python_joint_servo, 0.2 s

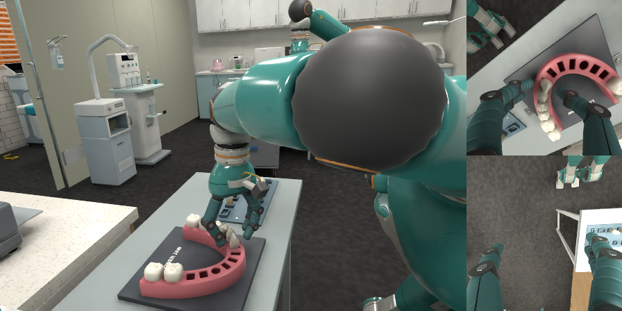R joints 154 100 -88 112 -56 113 140, 371 -327 253, 0 0 -100, 0 100 0, 126, tips 0 -75 146, 12 74 147, -12 74 147. L joints 142 87 -107 124 -74 78 113, 432 248 64, 4 2 -100, 61 79 4, 43, tips 0 28 146, 12 -24 147, -12 -39 147. Torso joints 378. Base. Camera 272 701 391, 30 -89 -34, -95 -30 -6
right.servo_j([2.686, 1.748, -1.532, 1.957, -0.975, 1.974, 2.439])
right.gripper.move(0.126)
right.move_thumb(0.000, -0.075, 0.146)
right.move_index(0.012, 0.074, 0.147)
right.move_middle(-0.012, 0.074, 0.147)
left.servo_j([2.479, 1.524, -1.873, 2.168, -1.288, 1.354, 1.971])
left.gripper.move(0.043)
left.move_thumb(0.000, 0.028, 0.146)
left.move_index(0.012, -0.024, 0.147)
left.move_middle(-0.012, -0.039, 0.147)
torso.move(0.378)
base.move(0.000, 0.000, 0.000)

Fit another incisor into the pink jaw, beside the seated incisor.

right.servo_j([2.680, 1.750, -1.536, 1.959, -0.978, 1.968, 2.435])
left.servo_j([2.534, 1.483, -1.856, 2.131, -1.224, 1.394, 1.962])
left.move_thumb(0.000, 0.029, 0.146)
left.move_index(0.012, -0.027, 0.146)
left.move_middle(-0.012, -0.034, 0.147)
torso.move(0.379)
